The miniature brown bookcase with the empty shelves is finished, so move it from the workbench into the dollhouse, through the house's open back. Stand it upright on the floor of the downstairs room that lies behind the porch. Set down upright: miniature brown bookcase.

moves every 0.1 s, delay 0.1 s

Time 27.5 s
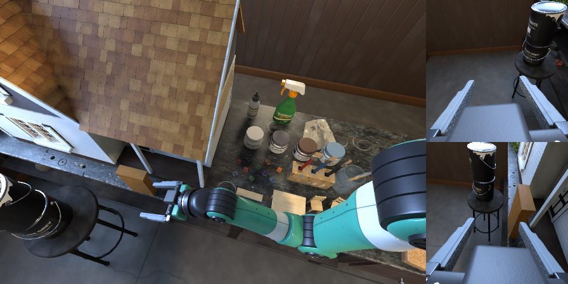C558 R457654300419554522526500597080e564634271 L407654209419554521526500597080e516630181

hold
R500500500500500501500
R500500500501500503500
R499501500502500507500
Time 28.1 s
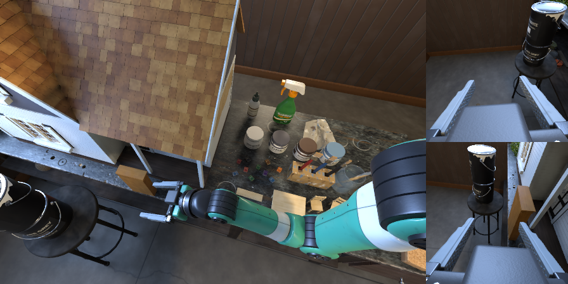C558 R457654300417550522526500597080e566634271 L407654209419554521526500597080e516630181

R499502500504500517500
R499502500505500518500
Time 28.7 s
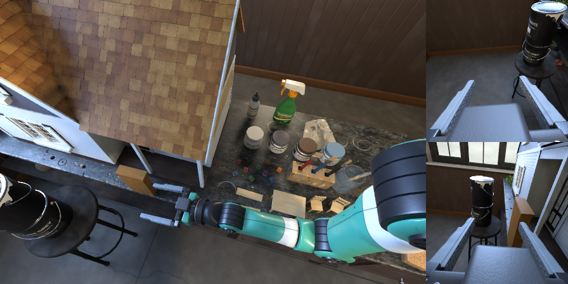C558 R456655300405519525526500597080e573633269 L407654209419554521526500597080e516630181

R504510513503507512500
R508515522503511508500
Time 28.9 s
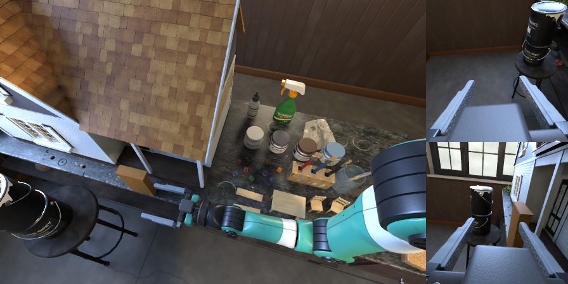C558 R456656300404507526526500596080e572633269 L407654209419554521525500597080e516630181

R510518528502514504500
R511518527501514501500
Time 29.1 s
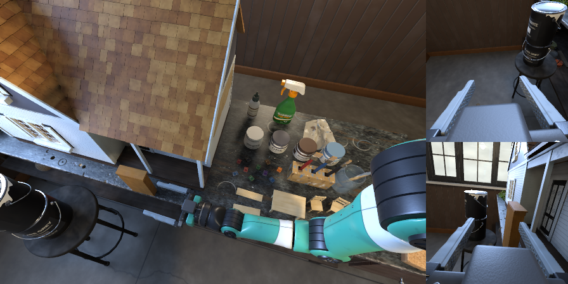C558 R458659305406500534534500594080e569634270 L407654209419554521525500597080e516630181

R509514521500511500500
R505509512
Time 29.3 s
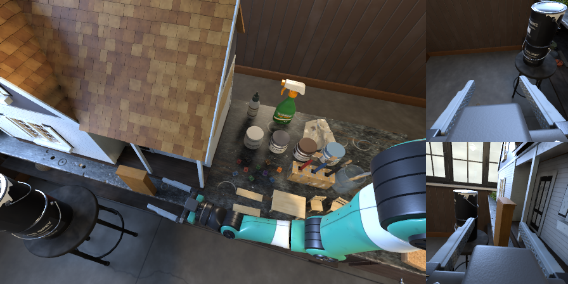C558 R460662309409500541541500591080e568634270 L407654209419554521526500597080e516630181

R502504506500503500500
hold
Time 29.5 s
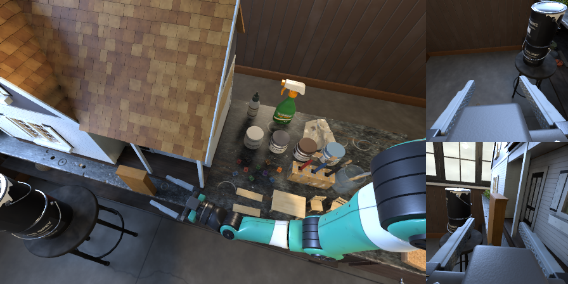C558 R461664312411500545545500589080e567634271 L407654209419554521526500597080e516630181

hold
hold
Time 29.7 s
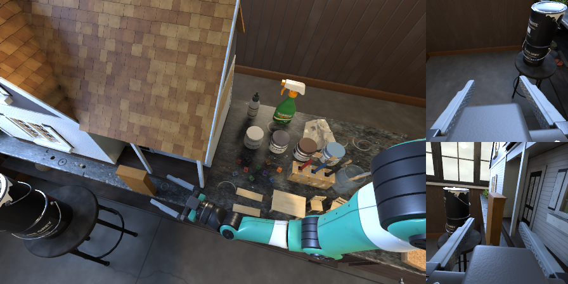C558 R461664312411500546546500589080e567634271 L407654209419554521526500597080e516630181

R495499503499499500470
R488499506499498500500
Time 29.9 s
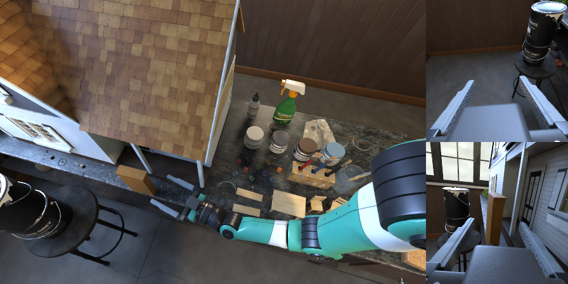C558 R461664312411500546546500589080e567634271 L407654209419554521526500597080e516630181

R478499511500496499500
R472499514500495499500
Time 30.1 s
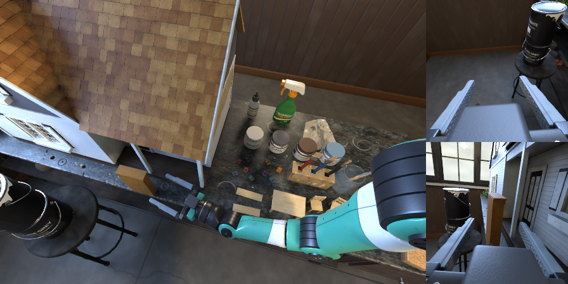C558 R458664314410500544544500590072e563634272 L407654209419554521526500597080e516630181

R470500515500494499500
R471500514499494500500
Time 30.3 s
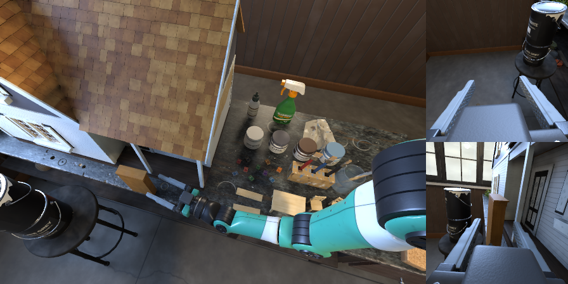C558 R454664316409500542542500591051e561634273 L407654209419554521525500597080e516630181

R474500511499495500500
R477500509500496500500
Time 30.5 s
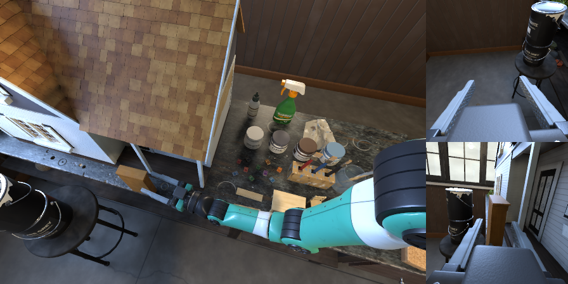C558 R447664319407500538538500593050e552633276 L407654209419554521525500597080e516630181

R483500506500497499500
R489500504
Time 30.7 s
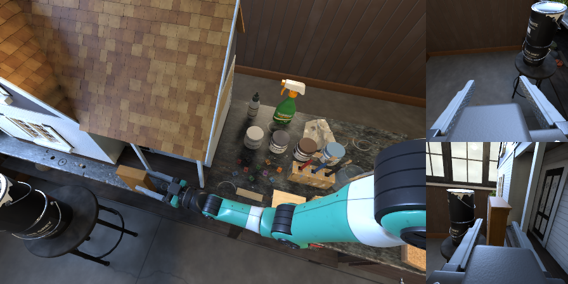C558 R444664320407500536536500593050e550632278 L407654209419554521525500597080e516630181

R495500502
hold
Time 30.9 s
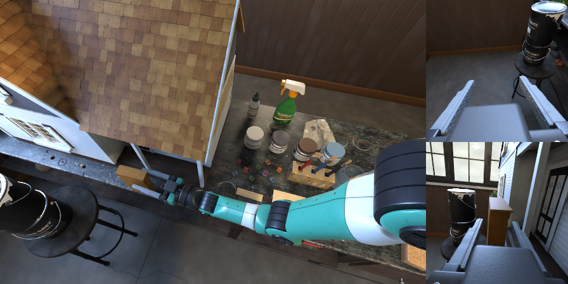C558 R442664321406500535535500594050e547631279 L407654210419554521525500597080e516630181

hold
hold
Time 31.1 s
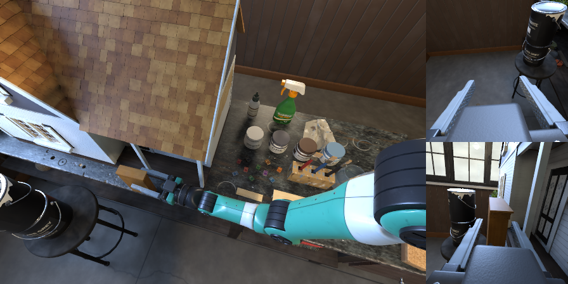C558 R441664322406501535535500594050e547631279 L407654209419554521526500597080e516630181

R500500500500500500460
R500500500500500500460
R500500500500500500460
R500500500500500500460
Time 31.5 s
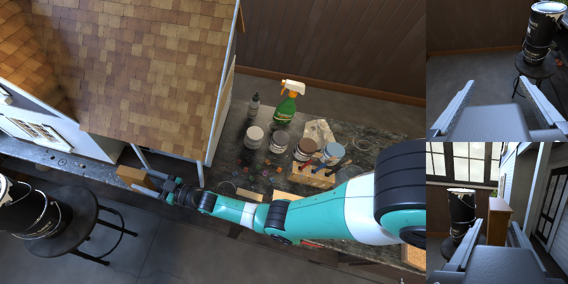C558 R441664322406501535535500594043e547631279 L407654209419554521526500597080e516630181

R500500500500500500471
hold
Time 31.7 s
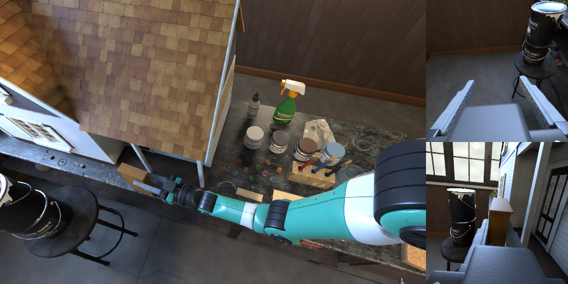C558 R441664322406501535535500594026e547631279 L407654209419554521526500597080e516630181

R500499499
R500495497500499501500 L500498500
R500489489500496501500 L501496500500500501500
